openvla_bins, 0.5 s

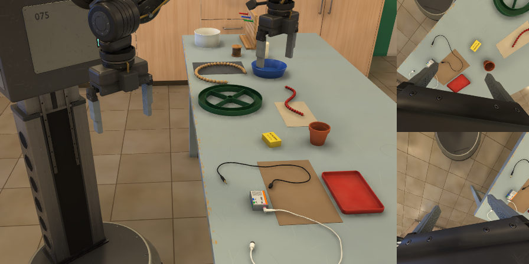R -158 -30 878, -1 87 49, 76 -32 57, 110. L 210 -203 1132, 0 87 49, 76 -32 57, 110. Camera 696, 0 -87 -49

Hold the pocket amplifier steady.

128 138 134 128 128 128 255 128 138 134 128 128 128 255
